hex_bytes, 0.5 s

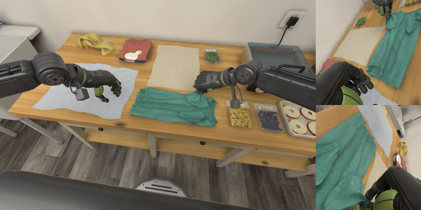R 193 519 416, 8 94 34, -98 0 21, 0, tips 14 38 126, 16 52 126, 6 44 74, -10 40 66, -21 39 59. L -177 452 338, 1 100 0, -73 1 -68, 29, tips 15 -25 124, 21 -69 125, 4 -68 125, -12 -69 122, -27 -71 109. Base. Head 8 56. Camera 1427, 0 83 55, 100 0 0

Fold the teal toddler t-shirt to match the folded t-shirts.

8C080C73980A72A800FFF8549FA6A48716146978018017C08017FF7C18038007D7800800800800800800B2E800800800800800800800800800800800800800800800800800800800800
